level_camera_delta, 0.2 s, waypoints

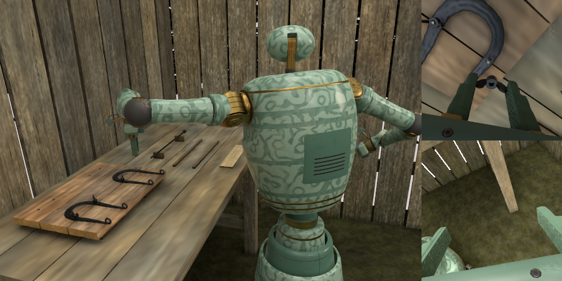R 637 721 1665, -78 54 31, 44 13 89, 110. L -326 512 1336, 0 100 1, -8 -1 100, 37. Base. Camera 1448, -2 34 94, 100 5 0

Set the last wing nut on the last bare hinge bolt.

R500500500 L493515491498496499490 B500500500
